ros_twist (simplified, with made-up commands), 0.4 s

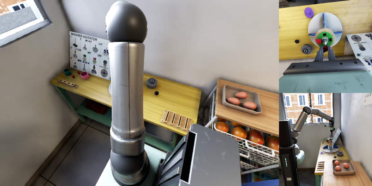R 308 -466 229, 0 1 -100, 100 0 0, 15. Camera -37 80 712, 25 -58 -77, -92 -40 0

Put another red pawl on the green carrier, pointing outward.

twist: {linear: {x: -0.001, y: 0.000, z: -0.027}, angular: {x: 0.02, y: 0.01, z: 0.00}}
gripper: {position: 0.010}
